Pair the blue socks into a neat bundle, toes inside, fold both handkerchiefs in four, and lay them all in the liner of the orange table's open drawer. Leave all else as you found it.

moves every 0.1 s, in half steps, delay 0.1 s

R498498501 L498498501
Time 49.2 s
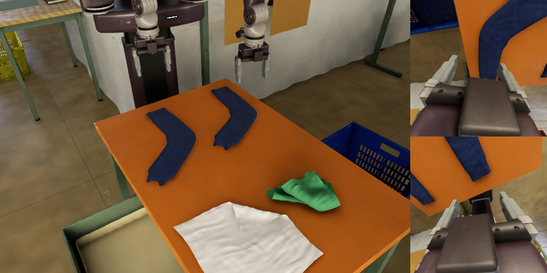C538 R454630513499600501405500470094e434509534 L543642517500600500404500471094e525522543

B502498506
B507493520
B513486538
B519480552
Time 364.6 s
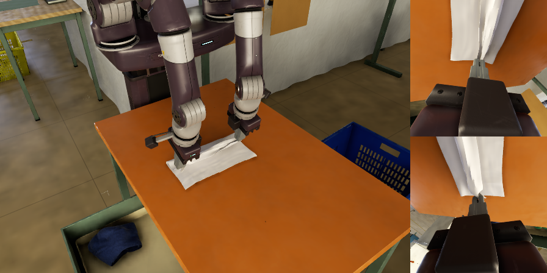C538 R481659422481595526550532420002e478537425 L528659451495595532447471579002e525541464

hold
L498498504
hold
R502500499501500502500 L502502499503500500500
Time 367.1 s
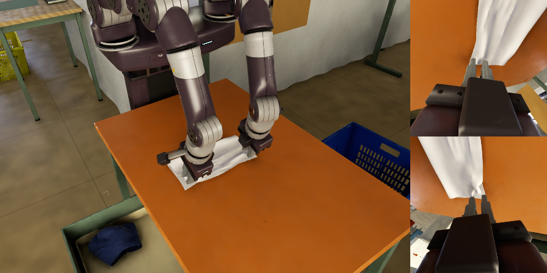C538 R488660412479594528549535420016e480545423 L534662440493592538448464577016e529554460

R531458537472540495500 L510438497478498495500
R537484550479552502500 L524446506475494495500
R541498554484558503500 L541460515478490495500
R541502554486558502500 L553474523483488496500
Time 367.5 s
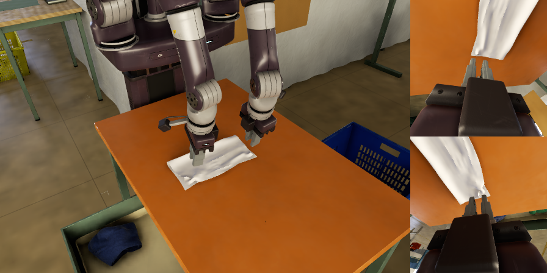C538 R494650419487598513527516405016e482530432 L536650439495597524445477580016e530538465

R539504556487558500500 L559484526489486496500
R539504556487560500500 L560488528492484496500
R539504556489560499500 L559488526492486496500
R539502556490560498500 L559488526492486496500
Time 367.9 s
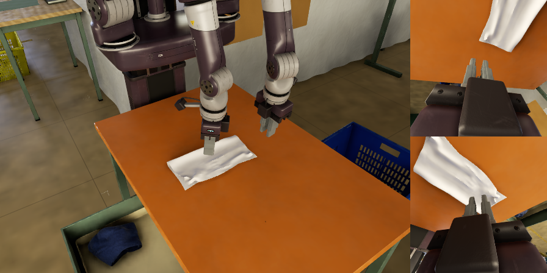C538 R503651430490599507485506401016e489528441 L548646444495599514437487576016e538530471

R539502556492560496500 L560490528492486496500
R538502554493560495500 L560490528492484496500
R538504554493560495500 L560488525492484494500
R541506557495558494500 L558490525492486494500
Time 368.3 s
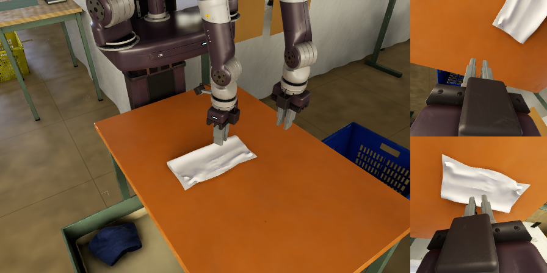C538 R511652441494600503445499417016e495528450 L561644449496600507429492570016e546527477

R545510562496556493500 L551490523493488495500
R542514559496546493500 L541492520496490495500
R535520551499528496500 L533492517496492495500
R525518536500514497500 L522494510497494497500
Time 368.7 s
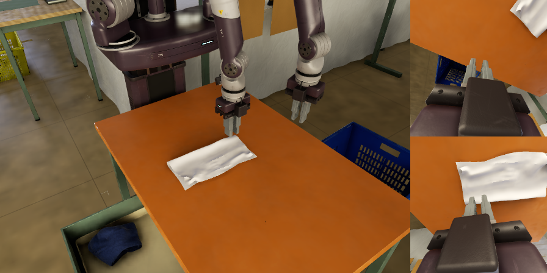C538 R520654453499600500417499444016e501530460 L573643454499600501422498563016e552525482

R510508518
L500498500
hold
hold
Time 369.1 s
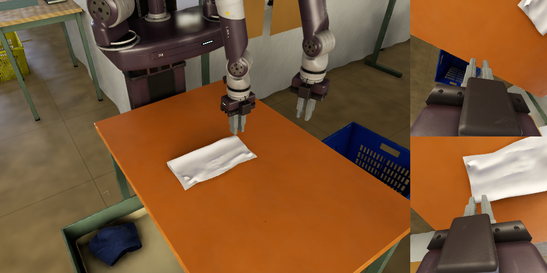C538 R524656458500600500414500450016e503532464 L576642455500600500421500561016e554525483

hold
hold
R499500498 L497498500
R497500497
hold
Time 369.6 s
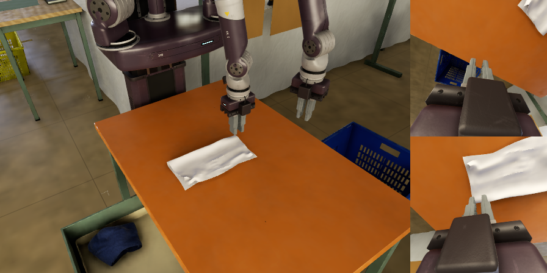C538 R524657458500600500414500450016e503532464 L576642455500600500421500561016e554525483

L496498501
hold
R498500501500500500533
R499520498
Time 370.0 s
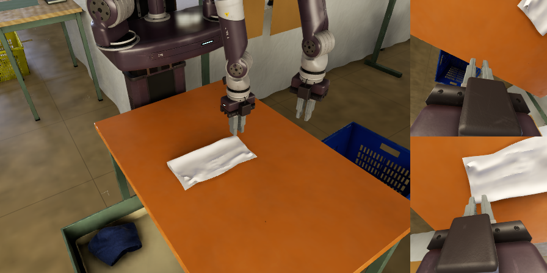C538 R524657458500600500414500450016e503533464 L576642455500600500421500561016e554525483

R500540497501500502500
R500546497
R500542497
R499536498
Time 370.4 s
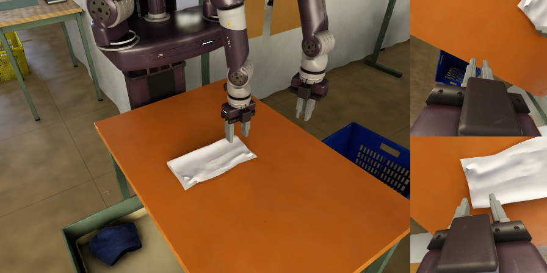C538 R524664457498600501414499450049e505539462 L576642455500600500421500561016e554525483

R497530500
R497522500
R497516500
R496514501500500500500
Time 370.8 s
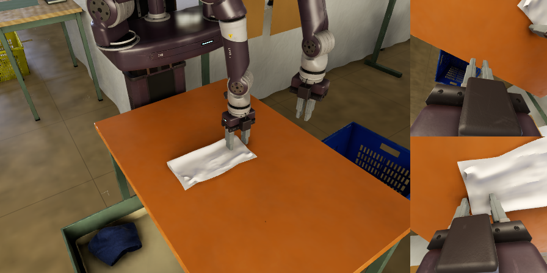C538 R524670457499600501414499450048e507545462 L575642455500600500421500561016e554525483

hold
hold
hold
R496514501502498499495
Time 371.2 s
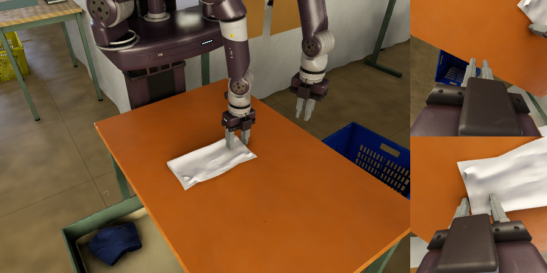C538 R524670457498600500413498450048e507545462 L575642456500600500421500561016e554525483

hold
R497512503503500497495
hold
R498514501503500497495
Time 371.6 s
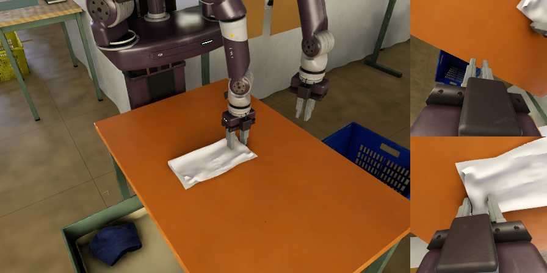C538 R524670457497600500414498449040e507545462 L575642455500600500421500561016e554525483

hold
R500514503500500497495
hold
R500514503503500497495
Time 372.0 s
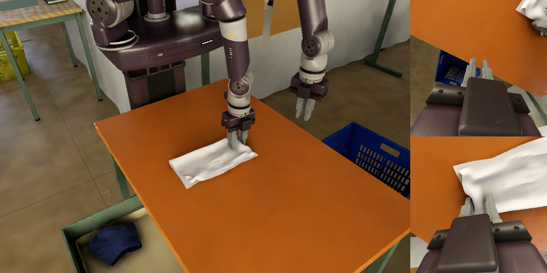C538 R524670456497600499414497450031e507545462 L575642455500600500421500561016e554525483

hold
R498514504503500497495
hold
R498514504502498499495
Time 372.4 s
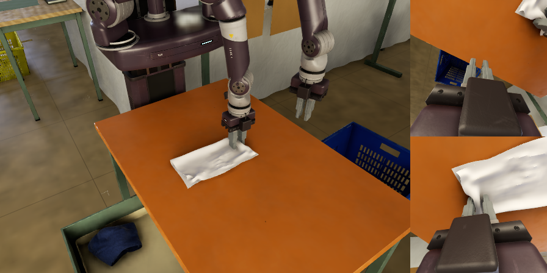C538 R524670456498600500414498450022e507545462 L575642455500600500421500561016e554525483

hold
R500514503502500499495
hold
R498514504503500497495
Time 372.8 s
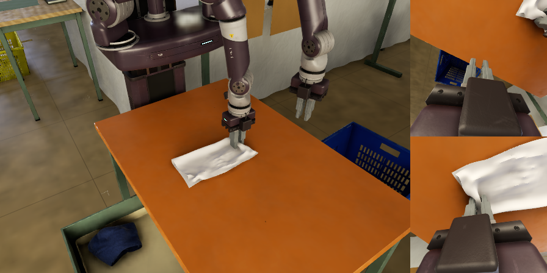C538 R524670456498600500414498449015e507545462 L575642455500600500421500561016e554525483

hold
R497514503502500499497
hold
R494514502500500500497
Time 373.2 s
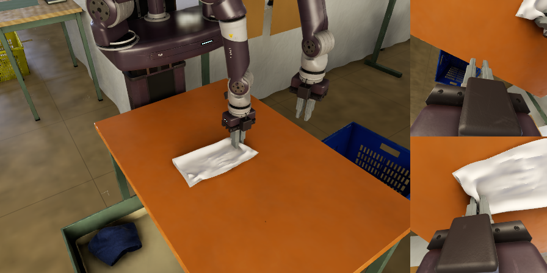C538 R524670457498600500414499449010e507545462 L575642455500600500421500561016e554525483

hold
hold
hold
R492494499502500499497
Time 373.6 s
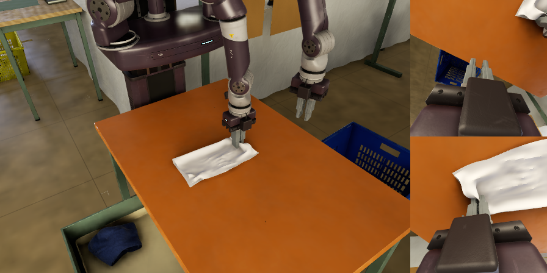C538 R525670457499600500414499449007e507545462 L576642455500600500421500561016e554525483

R489474496
R492456494500500497500
R488454495
R490470498499500498497
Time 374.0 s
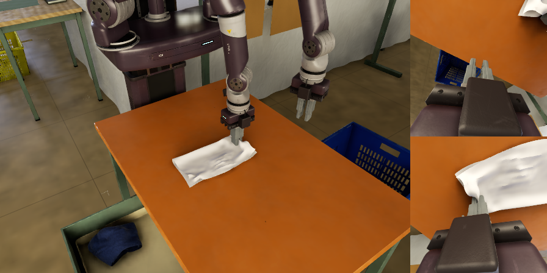C538 R523665456499600500414500449003e505540461 L576642455500600500421500561016e554525483

R494488500
hold
R500500500501500502504
hold
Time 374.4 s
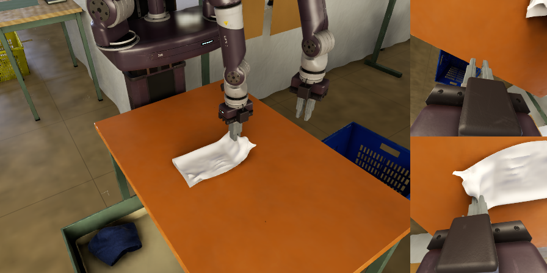C538 R522661455500600500414500449003e504537461 L576642455500600500421500561016e554525483

hold
hold
hold
R477476488
R457456474500500497500
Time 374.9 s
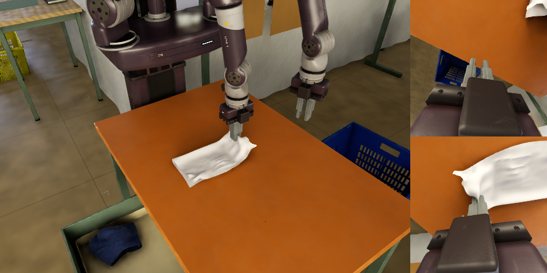C538 R522661455499600500414500449003e503535460 L576642455500600500421500561016e554525483

R442448465503500495500 L497498500
R436454462506500492500
R433464458509500489500
R431476459511500485500
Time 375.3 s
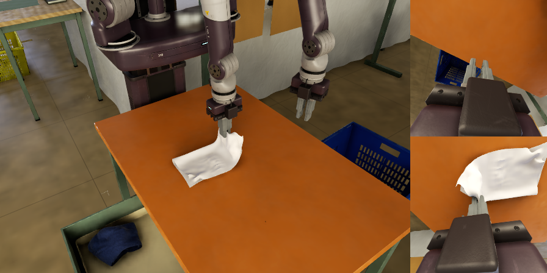C538 R511651448505600503414506449003e489526453 L576642455500600500421500561016e554525483

R428488459513500478500
R427500457516500476500
R432516460516500473500
R439528465518500472500
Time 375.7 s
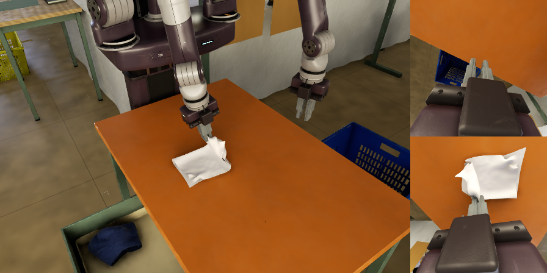C538 R498649440518598513416522451003e471527449 L575642455500600500421500561016e554525483

R449534470517500470500
R455536475517500470500
R462540480517500470500
R466542482517500470500
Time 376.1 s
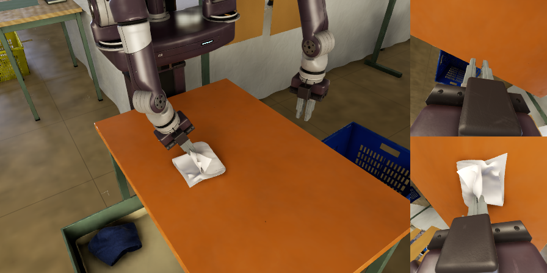C538 R486657433541587527424549457003e452544438 L576642455500600500421500561016e554525483

R471542485516500473500
R478540490515500477500
R489526496508500485500
R496508501
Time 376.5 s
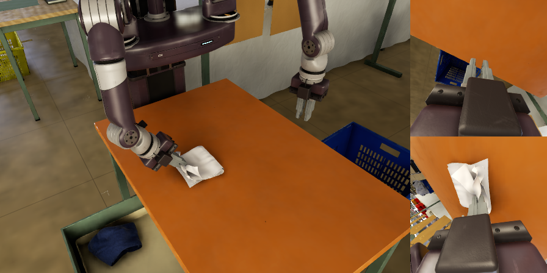C538 R481666430557574537436568464003e444558430 L575642455500600500421500561016e554525483

hold
hold
hold
hold
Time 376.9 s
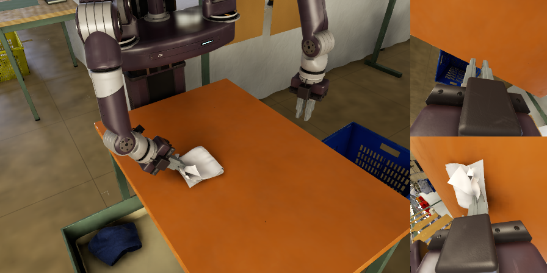C538 R481666430558573537436568464003e444558430 L575642455500600500421500561016e554525483

R500498500500500500527
hold
hold
hold
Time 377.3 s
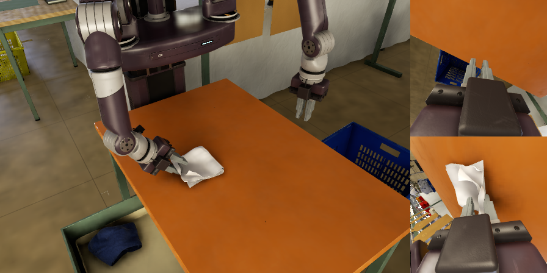C538 R481666429558573537436568464029e444558430 L575642455500600500421500561016e554525483

Re500500494
R498502501e503494476 Le500500500
Re506490461 Le498502501
hold
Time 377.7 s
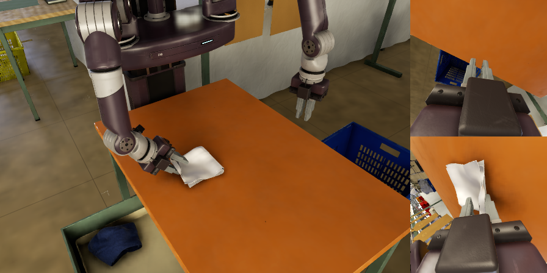C538 R481666429558573537437568464029e444557428 L575642455500600500421500561016e554525483

hold
hold
hold
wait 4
R498502501494500508500
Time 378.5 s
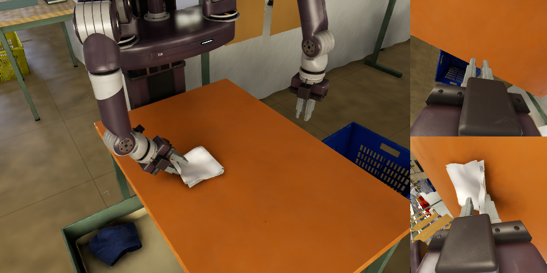C538 R481666429558573537437568464029e444556425 L575642455500600500421500561016e554525483

R498498501487500522500
R498498501481500530500
R498498501477502532500
R500500500479502534500
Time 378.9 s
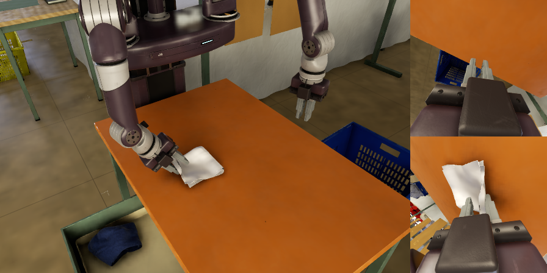C538 R481666429548582530429557459030e449551428 L575642455500600500421500561016e554525483

R500500500480500532500
R500502500480500532500
R499504498479500531500
R496504498479500531500
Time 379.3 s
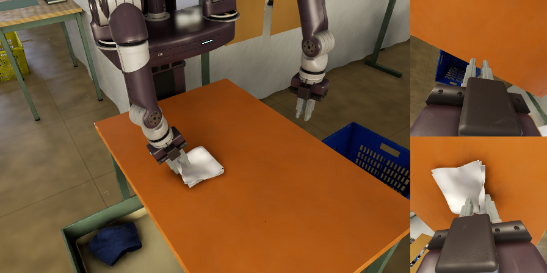C538 R481666429527595517418531452030e458544434 L575642455500600500421500561016e554525483

R493504498480500532500
R478502490482500528500
R458500475487500519500
R457476474493500511500
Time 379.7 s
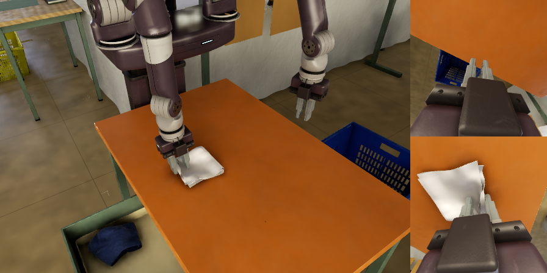C538 R479667428505600503414505450030e469541435 L576642455500600500421500561016e554525483

R476444487
R514438507498498501500
R550460525500496500500
R574478537502494499500
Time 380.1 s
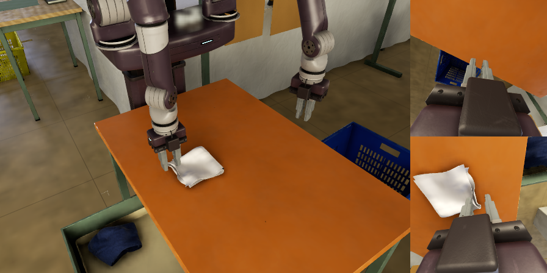C538 R475659424500600499414500449030e469532433 L575642455500600500421500561016e554525483

R580486539503494500500
R576488538
R567492535502496499500
R561494532500496497500
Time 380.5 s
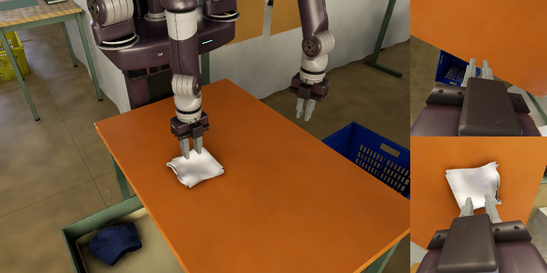C538 R491655431499600500416499446030e484528437 L576642455500600500421500561016e554525483

R545500528
R531506521e515504511 Le505498493
R523508515
R522508513
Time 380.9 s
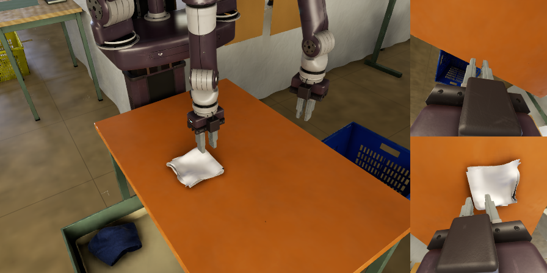C538 R500655437500600499417500445030e493529442 L576642455500600500421500561016e554525483

R515504511
hold
hold
hold
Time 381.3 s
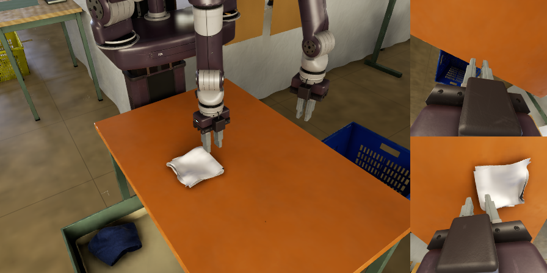C538 R504656439500600499417500445030e495530444 L576642455500600500421500561016e554524483

hold
hold
R497500503
hold
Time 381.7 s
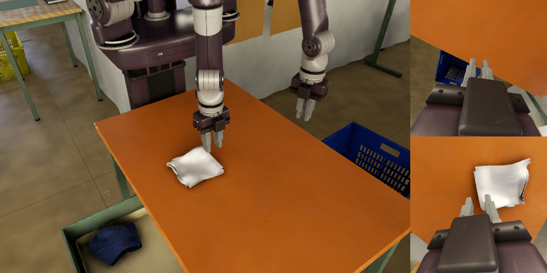C538 R504656438500600499417500445030e495530444 L576642455500600500421500561016e554524483

hold
hold
R492520496500500500516
R485540492
R484548490500502500500
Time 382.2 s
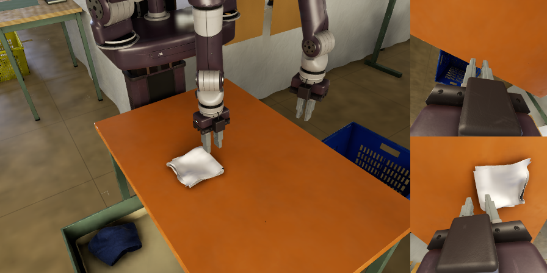C538 R503659438500600500417499445043e495534442 L576642455500600500421500561016e554524483

R485542492500502500500
R490536495
R496530498
R498522501
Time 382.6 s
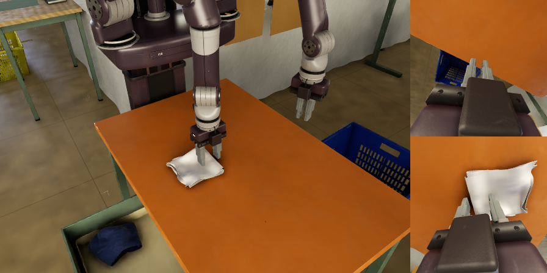C538 R501668436499600500416499446046e494541441 L575642455500600500421500561016e554524483

R498516501
hold
hold
hold
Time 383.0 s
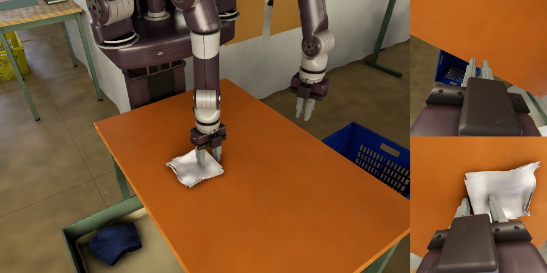C538 R501669436499600499416498445046e495543441 L575642456500600500421500561016e554525483

hold
R500514500503500497495
hold
R501514502503502497495
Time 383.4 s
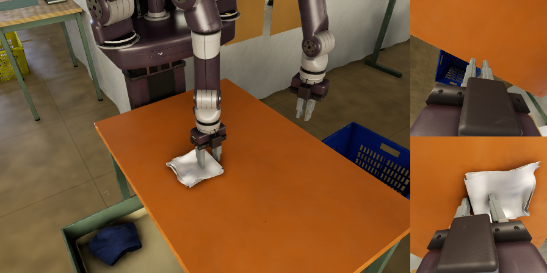C538 R501669436498600499416498445041e495543441 L576642455500600500421500561016e554525482

hold
R504514502503500497495
hold
R503514500503500497495
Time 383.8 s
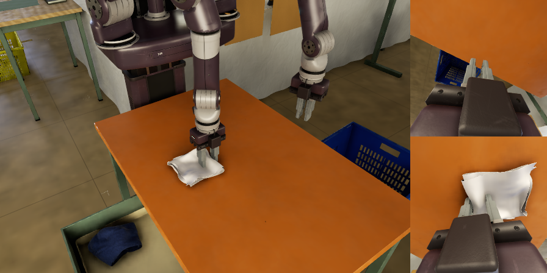C538 R500669436498600499416498446033e495543441 L575642455500600500421500561016e554525482

hold
R506514500503502497495
hold
R504514499503500497495
